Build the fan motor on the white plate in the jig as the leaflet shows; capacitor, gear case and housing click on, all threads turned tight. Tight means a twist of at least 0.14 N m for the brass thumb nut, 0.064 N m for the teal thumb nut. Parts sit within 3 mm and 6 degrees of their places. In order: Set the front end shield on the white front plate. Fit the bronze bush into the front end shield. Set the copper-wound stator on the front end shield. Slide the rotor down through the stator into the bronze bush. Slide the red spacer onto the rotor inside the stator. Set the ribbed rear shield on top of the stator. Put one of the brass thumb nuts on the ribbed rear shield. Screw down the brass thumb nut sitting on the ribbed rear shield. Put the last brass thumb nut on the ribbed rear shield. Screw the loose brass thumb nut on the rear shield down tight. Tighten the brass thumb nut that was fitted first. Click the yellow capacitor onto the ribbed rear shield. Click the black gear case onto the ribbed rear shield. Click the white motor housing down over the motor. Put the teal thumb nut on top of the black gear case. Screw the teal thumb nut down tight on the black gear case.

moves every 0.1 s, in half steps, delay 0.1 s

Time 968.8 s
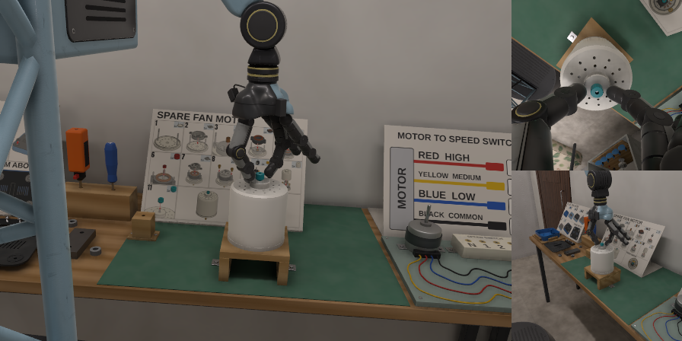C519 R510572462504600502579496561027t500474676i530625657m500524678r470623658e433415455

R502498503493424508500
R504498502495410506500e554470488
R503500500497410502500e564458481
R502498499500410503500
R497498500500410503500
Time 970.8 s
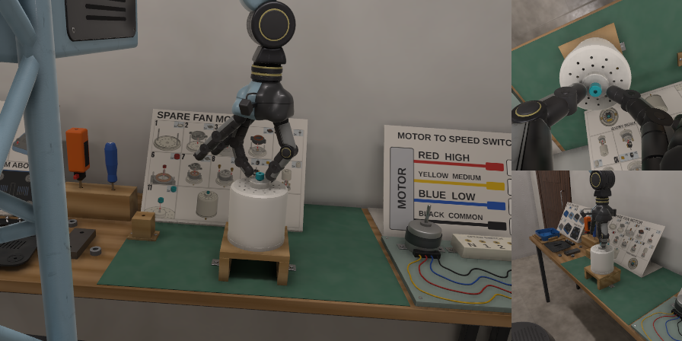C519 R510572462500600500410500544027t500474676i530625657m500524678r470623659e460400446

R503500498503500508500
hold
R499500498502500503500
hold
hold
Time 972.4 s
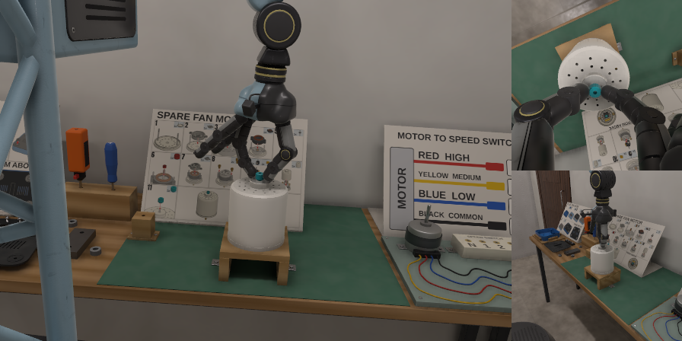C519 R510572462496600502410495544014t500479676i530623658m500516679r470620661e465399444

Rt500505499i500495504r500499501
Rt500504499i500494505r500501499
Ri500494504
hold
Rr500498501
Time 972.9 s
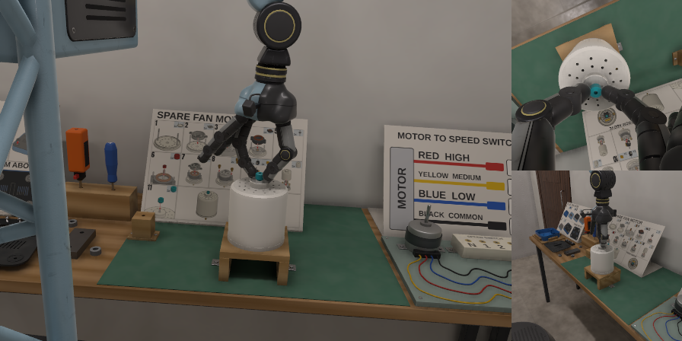C519 R510572462496600502410495544014t500479676i530613666m500516678r470616664e465399444

Ri500499501r500496503
hold
Rt500505498m500494498r500497502
R500500500t500506498i500496503m500493497r500495503
Ri500493504m500492497r500493504
Ri500493504r500492505
Ri500494504r500493505
Ri500494503r500493504
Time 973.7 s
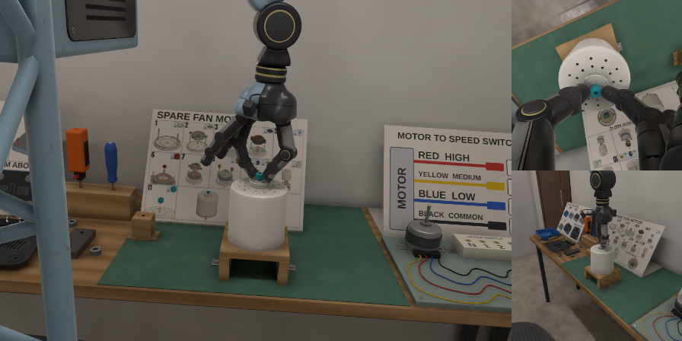C519 R510572462496600502410495544013t500480676i530606670m500516678r470607670e465399444

hold
hold
R500500500t500508497i500497501m500489496r500497501
R500502500t500509497i500496502m500488496r500496502
Ri500496502r500496502
Ri500496502r500496502
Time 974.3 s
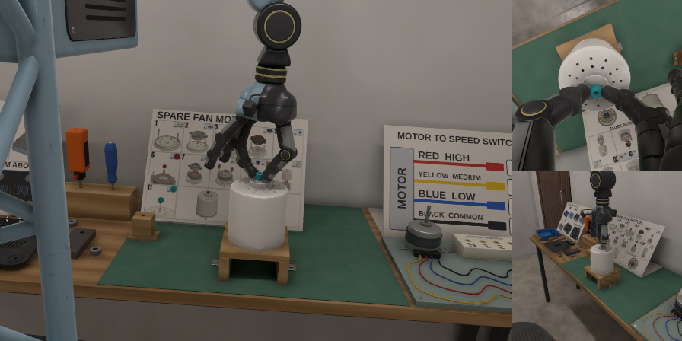C519 R510572462496600502410495544012t500480676i530598674m500516678r470598675e465399444

hold
Ri500498501
hold
hold
R500502500t500511496m500485494
R502504499m500484494
Rm500484493
hold
hold
hold
hold
R500504500t500513495m500480492
Rm500480491
Rm500479491
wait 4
R500506500t500516494m500476489
hold
Rm500475489
hold
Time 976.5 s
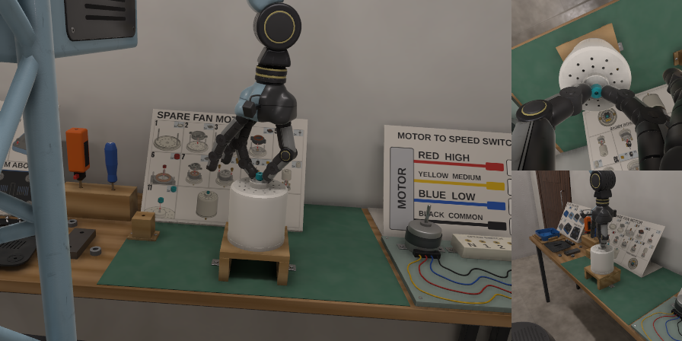C519 R510572462496600502410496544011t500481676i530595676m500516678r470595676e465399445

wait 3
Rt500515494m500477490
Rt500514495m500479491
R500504500t500513495m500480491
Rt500512495
Rm500481492
Rt500512496
hold
Rm500482492
hold
hold
Rt500510497m500484494
R500502500t500509497m500485495
Rt500508497m500487495
hold
Rt500508497m500488495
hold
Rt500507498m500488496
hold
Rm500489496
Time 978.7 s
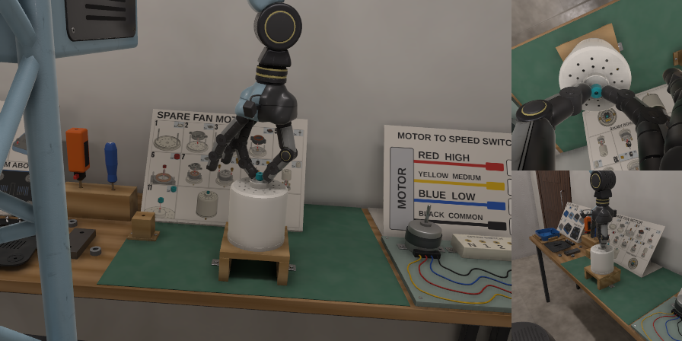C519 R510572462496600502410495544013t500480676i530596676m500516678r470595676e465399444

hold
hold
Rt500506498m500491497
R499500498t500505498i500501500
Ri500502499m500492497r500502499
Ri500503499r500503499
Ri500504498r500504498
Rt500504499i500505498m500493498r500504498
Ri500504498r500504498
Ri500504498r500504498
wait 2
Rt500502499m500496499
Rt500501500i500499501m500499500r500499501
Rt500499500m500501500
Rt500499500
Rt500498500i500499500m500501500r500499500
Rm500501500
Rt500495500i500501499m500506500r500502499
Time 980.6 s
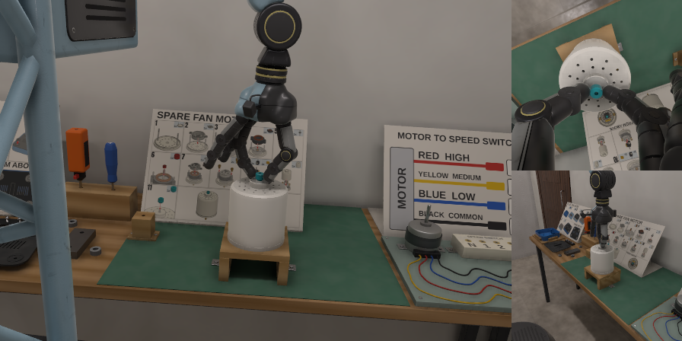C519 R510572461496600502410495544017t500478676i530601673m500518679r470601673e465399444

Rt500495500i500512493r500513493
Rt500497500i500516490r500517489
Ri500516489r500514490
Ri500512491r500505495
Ri500508493r500505496
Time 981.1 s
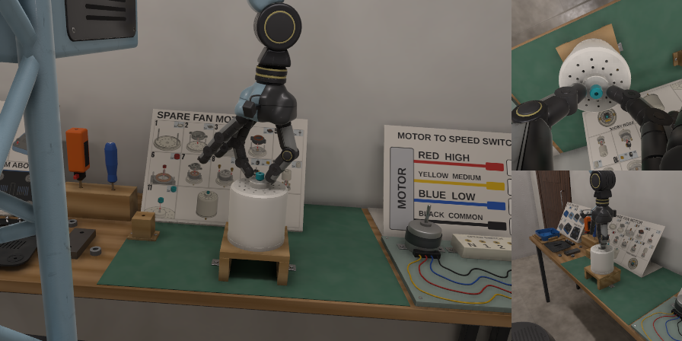C519 R510572461496600502410495544026t500474676i530619661m500524679r470615665e465399444

Ri500505496
hold
Rr500505496
Rr500505496
Rr500505496
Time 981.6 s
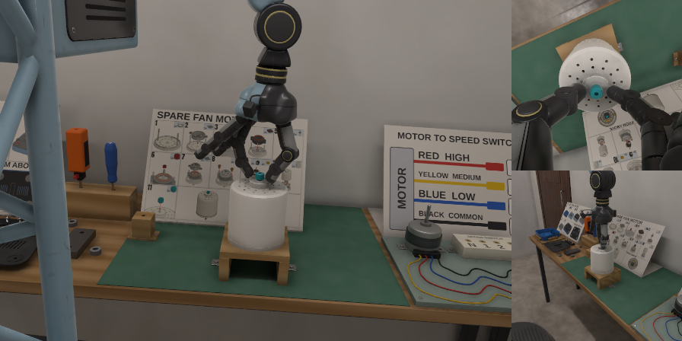C519 R510572462496600502410495544027t500474676i530625657m500524679r470620661e465399444

Rr500505495
hold
hold
R501498502
R500494503
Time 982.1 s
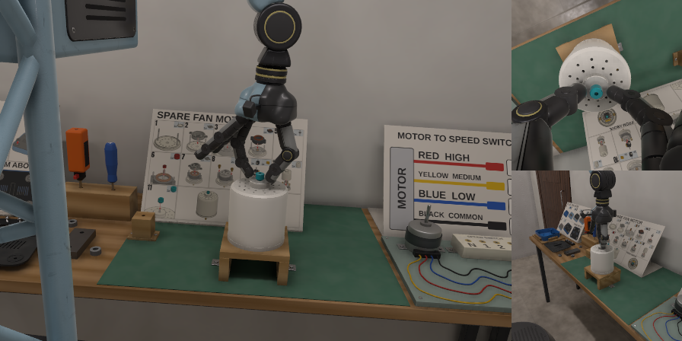C519 R510572462496600502410495544027t500474676i530624657m500524679r470624657e465399444

hold
hold
hold
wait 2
Rt500505500m500495500
Rt500506500m500494500
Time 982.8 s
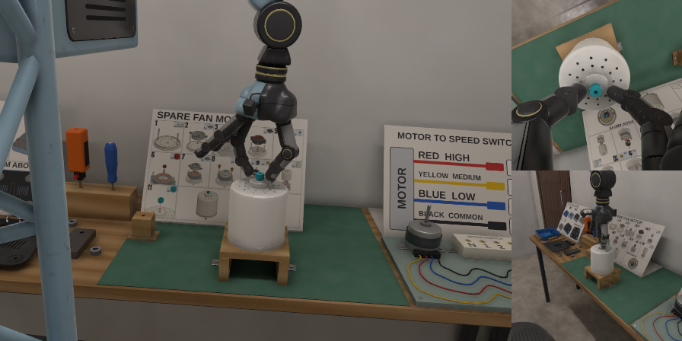C519 R510571462496600502410495544026t500474676i530624657m500524679r470625657e465399444

Rt500506500m500494500
Rt500506499m500494499
Rt500501499m500494499
Rm500498500
Rt500504499i500499501m500496499r500498502
